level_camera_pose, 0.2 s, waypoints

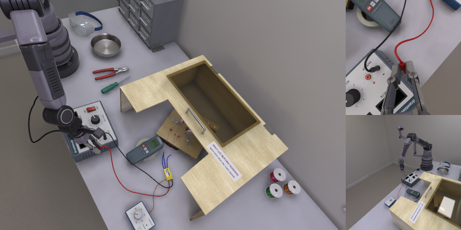R -129 744 300, 42 91 -7, -3 -6 -100, 9. Camera 868, 15 84 52, 98 -18 0
R468686325542591493497494400009

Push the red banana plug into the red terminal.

R465684329555583491493494400000
